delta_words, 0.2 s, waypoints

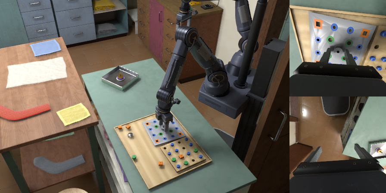R 254 849 1734, 0 100 0, -67 0 -74, 110. L 99 1121 1097, 0 100 0, 45 0 -90, 46. Base. Camera 1157, 0 64 77, 100 1 0

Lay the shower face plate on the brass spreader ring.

R right 0 tipaway 0 L down 3 tipaway 0 B500500500
